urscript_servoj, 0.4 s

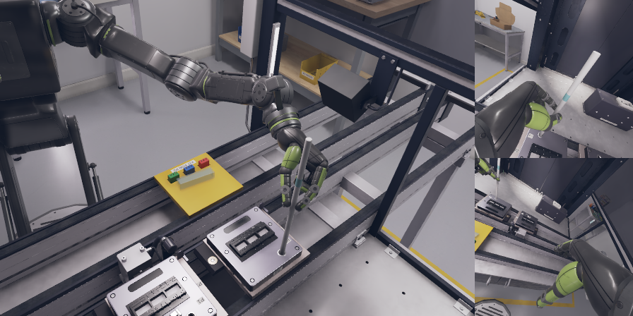R joints 144 8 -93 99 -74 87 -90, 355 64 435, 0 0 -100, 100 0 0, 96, tips 15 -12 123, 21 106 124, 4 106 125, -13 107 122, -28 104 102. L joints 63 45 -18 51 61 -52 46, 710 493 278, 60 -59 -55, -69 -72 2, 0, tips 16 -36 125, 16 -58 125, 6 -44 67, -10 -42 59, -21 -41 54. Torso joints 417. Base. Camera 1071 199 763, -68 33 -66, 39 92 6
servoj([2.5110, 0.1474, -1.6166, 1.7295, -1.2833, 1.5242, -1.5717]) # right
rq_move(0) # right
set_thumb([0.015, -0.012, 0.123]) # right
set_index([0.021, 0.106, 0.124]) # right
set_middle([0.004, 0.106, 0.125]) # right
set_ring([-0.013, 0.107, 0.122]) # right
set_little([-0.028, 0.104, 0.102]) # right
servoj([1.0962, 0.7861, -0.3148, 0.8816, 1.0718, -0.9064, 0.7943]) # left
rq_move(255) # left
set_thumb([0.016, -0.036, 0.125]) # left
set_index([0.016, -0.058, 0.125]) # left
set_middle([0.006, -0.044, 0.067]) # left
set_ring([-0.010, -0.042, 0.059]) # left
set_little([-0.021, -0.041, 0.054]) # left
set_torso([0.417])
set_base([0.000, 0.000, 0.0000])

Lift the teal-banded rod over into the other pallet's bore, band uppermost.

servoj([2.5105, 0.1468, -1.6171, 1.7322, -1.2840, 1.5229, -1.5687]) # right
servoj([1.0602, 0.8273, -0.3049, 0.9176, 1.1088, -0.9131, 0.7902]) # left
rq_move(225) # left
set_thumb([0.016, -0.029, 0.125]) # left
set_index([0.016, -0.064, 0.126]) # left
set_middle([0.006, -0.044, 0.069]) # left
set_ring([-0.010, -0.042, 0.061]) # left
set_little([-0.021, -0.040, 0.055]) # left
set_torso([0.418])
set_base([0.000, 0.000, -0.0002])
